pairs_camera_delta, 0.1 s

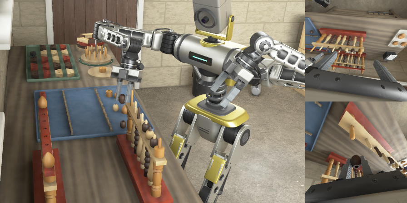R -117 -11 1555, -18 98 9, 94 20 -29, 27. L 215 -21 1298, -58 76 29, 11 43 -90, 110. Base. Camera 918, 6 -90 -43

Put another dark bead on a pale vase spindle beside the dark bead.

R: position x=+42 y=+10 z=-47 rotation rx=-0.6 ry=+1.1 rz=+0.8 grip=-27 | L: position x=+0 y=+0 z=+0 rotation rx=+0.0 ry=+0.0 rz=+0.1 | base forward=+0 left=+0 turn_left=+0.0
